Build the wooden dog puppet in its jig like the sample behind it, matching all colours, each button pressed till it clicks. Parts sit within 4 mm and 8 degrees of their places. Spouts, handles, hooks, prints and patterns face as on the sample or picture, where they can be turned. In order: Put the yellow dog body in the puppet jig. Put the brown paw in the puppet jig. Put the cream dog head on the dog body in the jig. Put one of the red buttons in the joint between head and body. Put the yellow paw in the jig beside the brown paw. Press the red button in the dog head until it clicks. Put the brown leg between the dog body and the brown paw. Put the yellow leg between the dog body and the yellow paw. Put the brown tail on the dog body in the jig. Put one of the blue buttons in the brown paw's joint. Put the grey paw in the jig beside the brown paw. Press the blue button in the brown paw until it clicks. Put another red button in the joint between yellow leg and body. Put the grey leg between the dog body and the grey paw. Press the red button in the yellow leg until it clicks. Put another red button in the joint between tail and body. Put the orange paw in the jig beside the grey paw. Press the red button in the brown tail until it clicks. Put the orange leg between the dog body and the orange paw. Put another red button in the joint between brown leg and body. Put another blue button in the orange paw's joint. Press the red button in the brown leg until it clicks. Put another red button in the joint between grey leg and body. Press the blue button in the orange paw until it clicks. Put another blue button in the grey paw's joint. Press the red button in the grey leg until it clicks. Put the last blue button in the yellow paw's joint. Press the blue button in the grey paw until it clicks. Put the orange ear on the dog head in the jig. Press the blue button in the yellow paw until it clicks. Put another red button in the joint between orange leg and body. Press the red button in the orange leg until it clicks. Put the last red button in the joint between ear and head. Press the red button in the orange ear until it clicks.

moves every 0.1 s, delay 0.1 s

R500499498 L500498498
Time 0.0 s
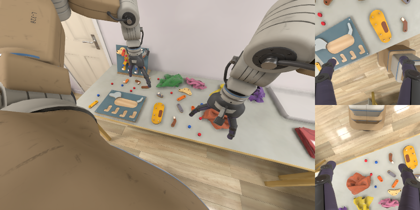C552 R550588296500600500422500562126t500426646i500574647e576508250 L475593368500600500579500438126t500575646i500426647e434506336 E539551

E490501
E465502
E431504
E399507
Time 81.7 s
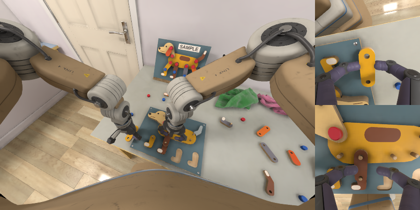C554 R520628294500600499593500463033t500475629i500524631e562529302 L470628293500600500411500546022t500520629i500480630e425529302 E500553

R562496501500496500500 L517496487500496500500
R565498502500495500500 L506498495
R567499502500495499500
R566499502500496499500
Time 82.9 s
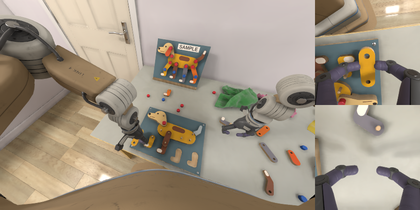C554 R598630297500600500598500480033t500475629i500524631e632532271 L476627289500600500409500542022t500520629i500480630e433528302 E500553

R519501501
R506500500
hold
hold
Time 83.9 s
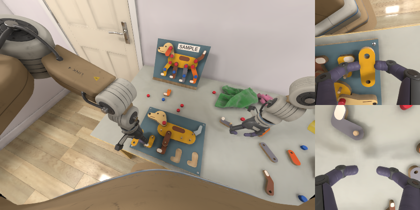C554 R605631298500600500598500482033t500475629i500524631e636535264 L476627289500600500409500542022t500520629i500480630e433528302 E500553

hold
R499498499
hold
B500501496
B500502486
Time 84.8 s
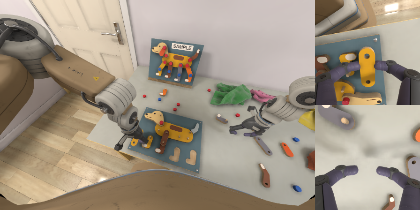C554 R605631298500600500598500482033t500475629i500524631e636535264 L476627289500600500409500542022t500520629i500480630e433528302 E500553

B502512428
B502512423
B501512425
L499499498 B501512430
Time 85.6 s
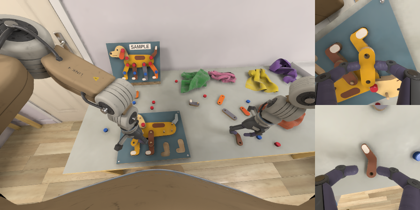C554 R605631298500600500598500482033t500475629i500524631e636535264 L476627289500600500409500542022t500520629i500480630e433528302 E500553

hold
hold
hold
hold
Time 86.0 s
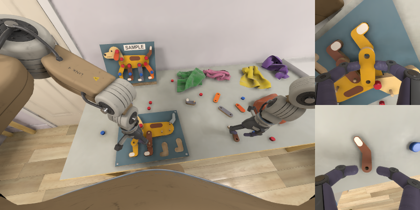C554 R605631298500600500598500482033t500475629i500524631e636535264 L476627289500600500409500542022t500520629i500480630e433528302 E500553

R499500499 L498500499
R498502499 L498501500501499499500
R498508500 L498504500
R498513500 L499505499
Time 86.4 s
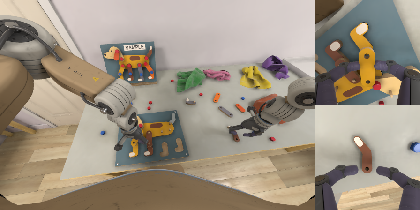C554 R605632298500600500598500482033t500475629i500524631e636535264 L475628289501600501409500541022t500520629i500480630e432528302 E500553

R499517499e498512503 L499505499
R499516499e499513502 L500502499
R499511499 L500500499
R499504499
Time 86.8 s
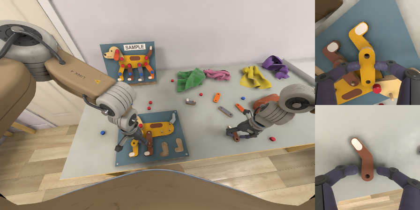C554 R605639298500600500598500482033t500475629i500524631e635539266 L475630289501600501409500541022t500520629i500480630e432530303 E500553

R499501499
L499499499
R499499499t500500501i500501501
hold
Rt500506501i500495501 L499499499
Rt500502499i500497499 L499500499
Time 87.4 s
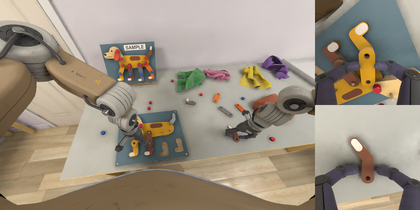C554 R605640298500600500598500482033t500475630i500524630e635540266 L475630289501600501409500541022t500520629i500480630e433530303 E500553

Rt500507497i500488495 L499501500
Rt500511494i500481490 L500502500
Rt500513494i500481490 L500503499501499500500
Rt500512495i500484492 L499503498
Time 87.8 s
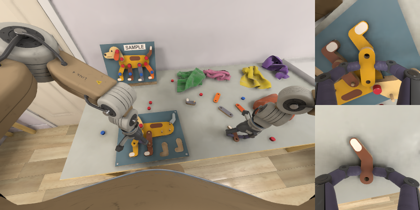C554 R605641298500600500598500482019t500481628i500516627e635540266 L476631290501600501409500541022t500520629i500480630e433531303 E500553

Ri500483492 L498504498
Rt500512494i500482491 L499504499
Rt500513494i500480490 L499503500
Ri500480489 L499503499
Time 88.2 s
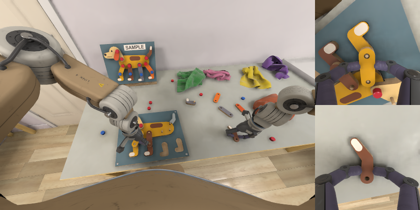C554 R605640298500600500598500482018t500482629i500517629e635540266 L476633290501600502408500540022t500520629i500480630e433532303 E500553

L499503499
L500504499
L499503499
L499501499
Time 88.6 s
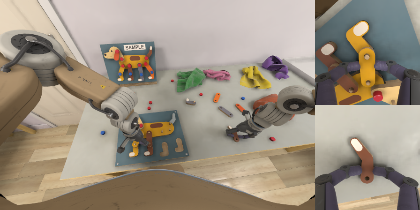C554 R605640298500600500598500482018t500482629i500517629e635540266 L476635290501600502408500540022t500520629i500480630e434534303 E500553

Ri500481489
hold
Rt500512494
Ri500482490 Lt500493497i500513493
R499496499 Lt500498499i500505498
R498492499 Lt500501500i500499500
R491485501500501500500 Lt500503500i500497500
R481479503500503500500 Lt500504500i500496500
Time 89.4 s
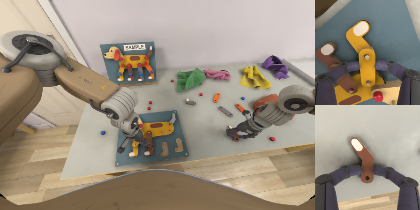C554 R605639298500600500598500482018t500483629i500517630e635539266 L476635290501600502408500540024t500521629i500480630e433534303 E500553

R463475507500506500500 L498499499
R448475511500509500500 L499497499
R438479513500511500500t500510494e464488546 L499495499i500499501
R434485513500513500500 L499493500t500501501
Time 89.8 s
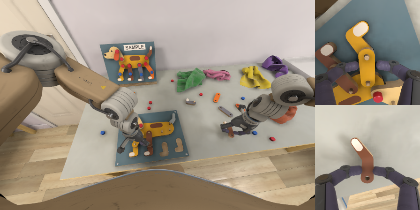C554 R591631301500600500597500474018t500483629i500517630e630536274 L475635290501600502408500540031t500524629i500476630e433534303 E500553

R434491513500513500500 L498487503500501500500
R433496513500513500500 L497482509
R433498513500512501500e442498535 L492480524
R433499513500512501500e438494529 L487482540500501500500
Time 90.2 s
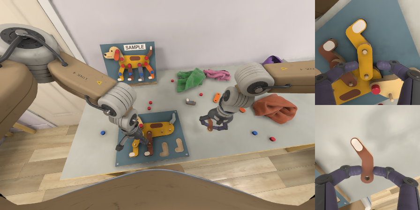C554 R565627307501600500591499458018t500483629i500517630e609534293 L475630291501600502409500541033t500525630i500476631e432530303 E500553

R433498513500513501500e437496522 L483487553499502500500
R435499513500512500500t500510495i500483490 L482494557
R439499512500511500500 L481499561500502501500e495500500
R447498510501510501500 L481503561501502501500e506503501
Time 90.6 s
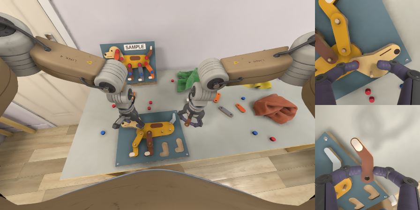C554 R538627312501600499582499442018t500483629i500517630e583532302 L469625311501600500409501542033t500525630i500476631e425526301 E500553

R464498506501507501500 L481507561501503500500e513509502
R482499502 L482510559501503500500
R493499501501501501500e493496499 L484510556e527528504
Re497497500 L486511549501502501500e536535501
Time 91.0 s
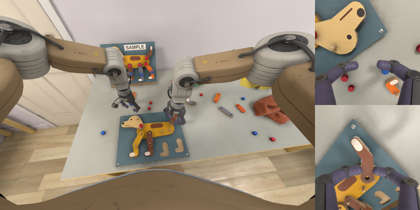C554 R522627315501600499575499434018t500483629i500517630e568534303 L461628336501600499411501546033t500525630i500476631e429529302 E500553

R501498499 L491508531e533529499
L496503516e524520498
hold
L500500499501500500500
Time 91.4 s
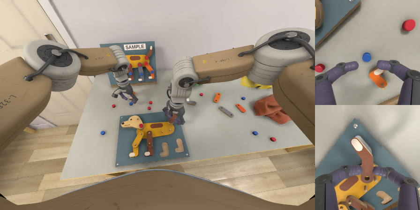C554 R521626315500600500575500434018t500483629i500517630e567533303 L457631351500600499412500547033t500525630i500476631e440539302 E500553

hold
hold
hold
hold
R501499498 L500498497
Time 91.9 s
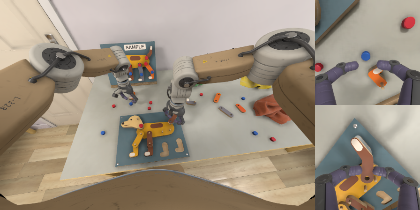C554 R521627316500600500575500434018t500483629i500517630e568533303 L457632352500600500412500547033t500525630i500476631e440540302 E500553

R502500498 L500498496
L500498496
R501499499
hold
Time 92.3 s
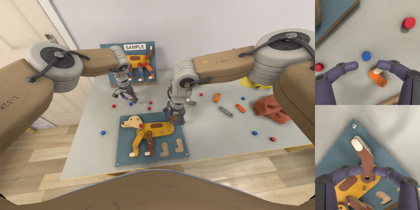C554 R522627315500600500575500434018t500483629i500517630e568533303 L457632352500600500412500547033t500525630i500476631e440540302 E500553

hold
R501499500 L500500496500501500500t500498499i500502499
R501501501501499499500 L500502496500503500500t500496499i500506498
R501503500 L500508496500503500500t500498499i500502499
R500504499 L500513496500503500500t500500501i500499501
R500504499 L501515496t500501501i500498501
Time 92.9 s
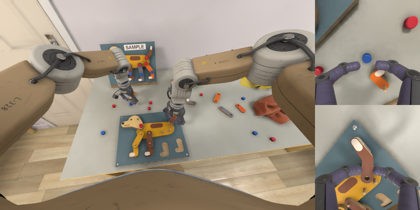C554 R522628316501600501576500435018t500483629i500517630e567533303 L457634351500600500413500550027t500523629i500479629e440541302 E500553

R500502499 L501515496
R500500499 L500510498
L500506498
hold
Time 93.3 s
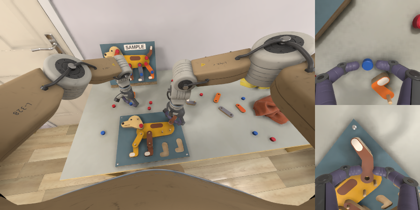C554 R522629316501600501576500435018t500483629i500517630e567534303 L457640351500600500414500551029t500523630i500477630e442546301 E500553

hold
Lt500494500i500505500
R500501499 Lt500497499i500503499
R500503499 Lt500492497i500511495
R500504498 L499499496t500489494i500518490
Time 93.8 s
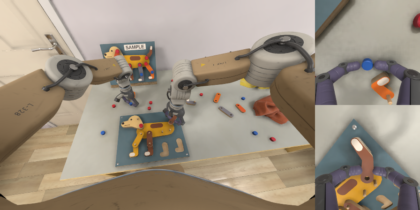C554 R522630316501600501576500435018t500483629i500517630e567535303 L457640351500600500414500551023t500520629i500480630e442546301 E500553

R500503498 Lt500488494i500519490
R500503498 Lt500489495
R501504499 Lt500488495
R501504499 Lt500488494i500518491
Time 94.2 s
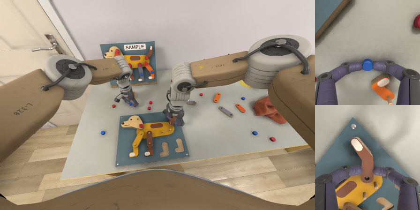C554 R522632316501600501576500435018t500483629i500517630e567536303 L457640351500600500414500551016t500517628i500484628e442546301 E500553

R501504499 Lt500487494i500519490
R500503499 Li500520489
R500503499
R500502499
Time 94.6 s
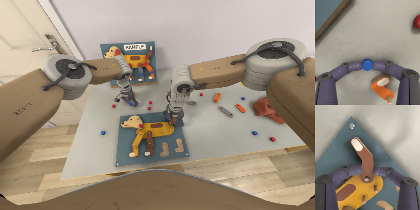C554 R522634316501600501576500435018t500483629i500517630e566537303 L457640351500600500414500551015t500516629i500484629e442546301 E500553

hold
Ri500482489
hold
Rt500508496i500486492
Rt500503499i500495498 L500496498
Rt500499500i500501500 L500492497
Rt500497500i500503500 L501484494
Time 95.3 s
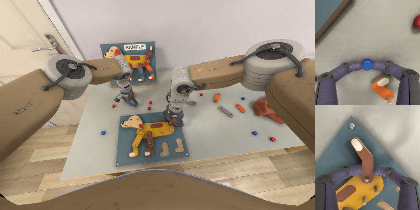C554 R522634316501600501576500435018t500482629i500517629e566538303 L457640351500600500414500551015t500516629i500484630e442546301 E500553

Rt500496500i500504500 L504478488
R500498499 L511474475e477479503
R500496499t500498500 L518474462
R501492499 L523476453
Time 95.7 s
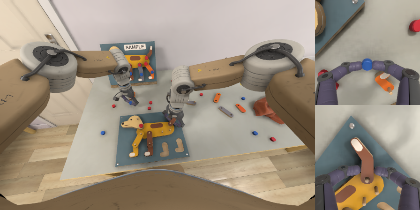C554 R522635316501600501576500435025t500479629i500520630e566538303 L460633346500600500414500551015t500516629i500484630e435539302 E500553

R502488499i500501501 L527480446e488483499
R506486504500504500500 L528488444
R513487511500510500500 L528494445
R525492522500519500500 L528499445e512501500
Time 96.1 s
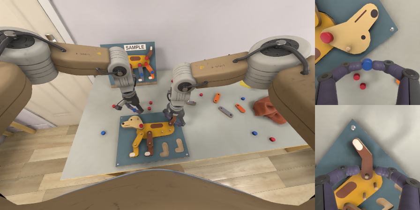C554 R523631317501600501574500433027t500478629i500522630e568536303 L470625326500600501414499551015t500516629i500484630e428532302 E500553

R535496532500527501500 L529500444
R542498538500532501500 L529501445e526497499
R545499541500534500500 L528501446e532494497
R546499542500535500500t500500501 L525502449
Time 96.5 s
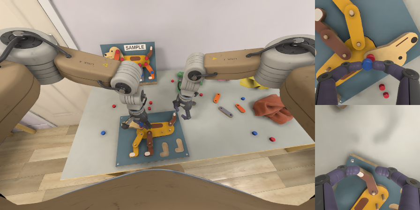C554 R535629329500600500547500412028t500478629i500522630e576536303 L482625304500600501414500551015t500516629i500484630e435532302 E500553

R544498540500534500500 L521502457
R541499538501533500500 L515502469
R536501533501528499500 L507500483
R523502522500519499500 L502500493
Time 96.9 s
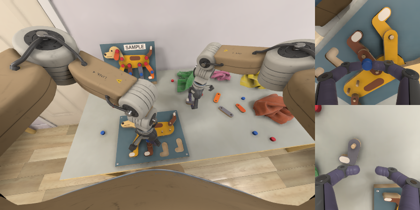C554 R553629347499600499500499400028t500478630i500522630e578538303 L491626287500600501414500551015t500516629i500484630e446532301 E500553

R512500512501511499500
R504499504
hold
hold
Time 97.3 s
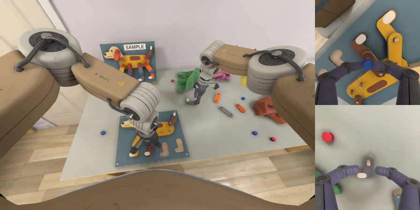C554 R561630354500600500481500402028t500478630i500522630e572542303 L492626285500600500414500551015t500516629i500484630e448532301 E500553

hold
hold
R499498497
R498498495 L499499500
hold
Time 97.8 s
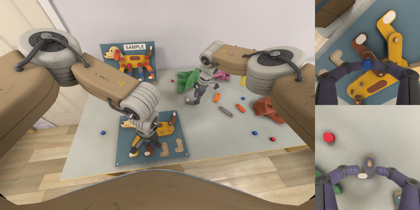C554 R560630354500600500481500402028t500478630i500522630e572542303 L492626286500600500414500551015t500516629i500484630e447532301 E500553

R499498496 L499499500
hold
hold
R500499496t500504500i500497500 L499500499
R500501495500501500500t500502499i500497499 L499502499
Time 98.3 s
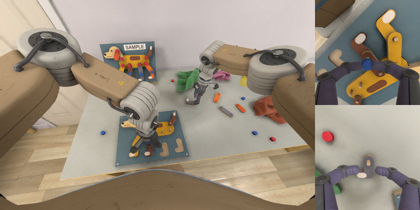C554 R560630353500600500481500402028t500478630i500522630e573541303 L491626286500600500414500551015t500516629i500484630e447532301 E500553

R500505495t500506497i500490496 L499505499
R500509496t500501499i500496499 L499506499
R500511497t500506497i500491496 L499505499
R499510497t500499501i500500501 L499503499
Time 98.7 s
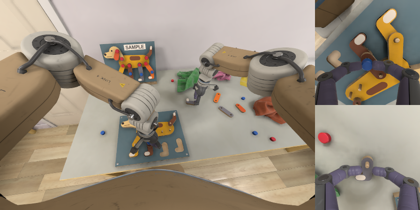C554 R560632353500600500480500402016t500482628i500515628e573543303 L491629286500600500414500551015t500516629i500484630e447534301 E500553

R500507497t500499502i500504503
R500503497i500506503
hold
R499499498
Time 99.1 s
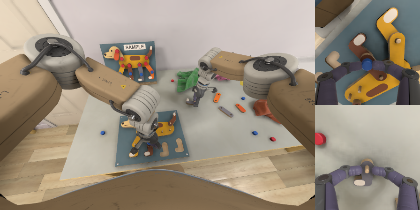C554 R560636353500600500480500402018t500482630i500517630e572545303 L491630286500600500414500551015t500516629i500484630e447535301 E500553

hold
hold
Rt500506500i500495500 L500499500
L500500500
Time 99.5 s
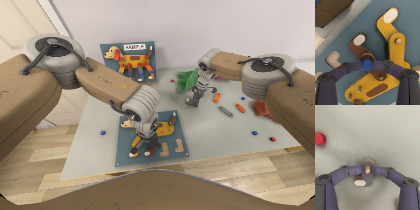C554 R560636353500600500480500402020t500482630i500518630e571546303 L491630286500600500414500551015t500516629i500484630e447535301 E500553

L500501499
Rt500503500i500495500 L500502499
Rt500503500i500495500 L500502499
Rt500503500i500495500 L500502499
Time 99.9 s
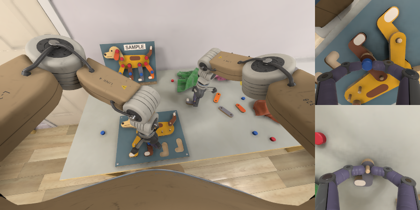C554 R560636353500600500480500402009t500488630i500513630e571546303 L491631286500600500414500551015t500516629i500484630e448535301 E500553

Rt500499499i500499499 L499502499
Rt500504496i500492495 L499502499
Rt500509493i500485490 L499502499
Rt500513491i500481487
